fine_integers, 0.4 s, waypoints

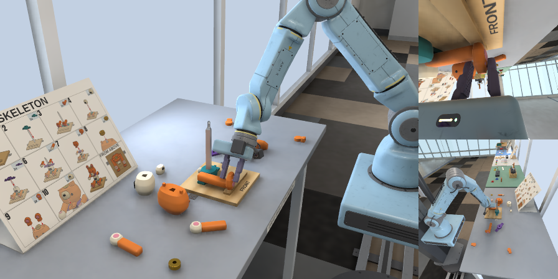R 448 302 57, 0 59 -81, -100 0 -1, 27. Camera 103 1110 599, 41 -80 -44, -89 -46 0
44824,30241,5720,-18640,18589,5967,2653

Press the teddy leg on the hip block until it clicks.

44345,28306,8952,-18641,18586,5974,3453
